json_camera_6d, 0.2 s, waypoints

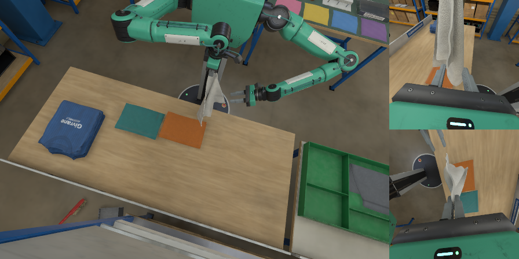R 77 -259 908, -8 37 93, -28 88 -38, 4. L 211 -177 1106, -93 6 37, 13 -87 48, 39. Base. Camera 2123, 8 -37 -93
{"right": {"position": [0.077, -0.259, 0.908], "rotation": [0.956, 0.290, -0.037, -0.282, 0.883, -0.375], "gripper": 0.004}, "left": {"position": [0.211, -0.177, 1.106], "rotation": [-0.353, -0.491, -0.797, 0.133, -0.869, 0.477], "gripper": 0.039}, "base": [0.000, 0.000, 0.000]}

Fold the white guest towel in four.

{"right": {"position": [0.077, -0.260, 0.908], "rotation": [0.956, 0.290, -0.037, -0.282, 0.883, -0.375], "gripper": 0.006}, "left": {"position": [0.211, -0.177, 1.106], "rotation": [-0.352, -0.491, -0.797, 0.133, -0.869, 0.477], "gripper": 0.039}, "base": [0.000, 0.000, 0.000]}
